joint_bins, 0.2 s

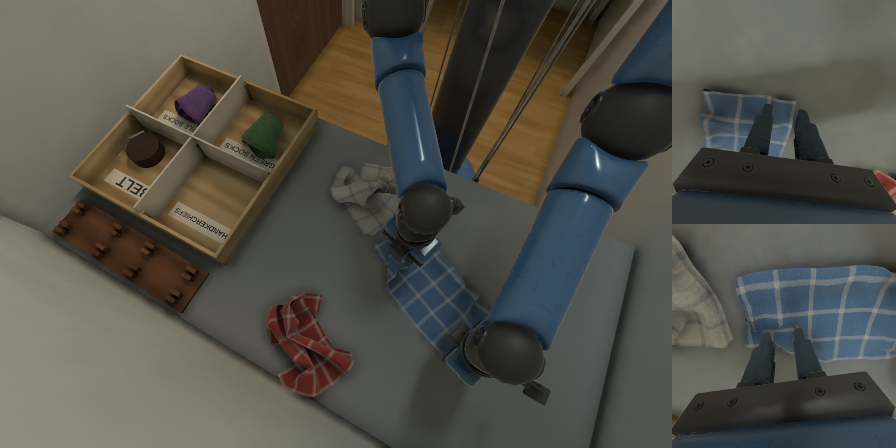R joints -36 14 67 0 -82 54, 430 44 52, 0 0 -100, 30 95 0, 28. L joints 0 24 54 -1 -79 -109, 556 214 53, -2 1 -100, 94 -33 -3, 30. Torso joints 796. Base. Camera 665 47 731, -31 -22 -93, -49 87 -4

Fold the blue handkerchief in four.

128 128 127 128 128 128 75 128 129 127 128 129 128 81 128 128 128 128
